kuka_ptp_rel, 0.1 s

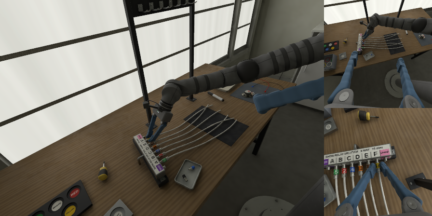R joints 63 9 -56 42 -135 65 -38, 785 -51 47, 41 39 -82, 68 -73 0, 12. L joints 68 54 -27 142 -123 109 -13, 403 139 413, 47 -54 -70, -82 -55 -13, 124. Camera 562 420 584, 24 -77 -59, -97 -22 -11

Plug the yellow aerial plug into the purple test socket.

R: PTP_REL {A1 -0.50, A2 1.10, A3 -0.19, A4 2.01, A5 -0.30, A6 0.39, A7 0.77}
R: GRIP(0.0)
L: PTP_REL {A1 0.08, A2 -0.03, A3 0.00, A4 0.08, A5 0.00, A6 0.06, A7 0.09}
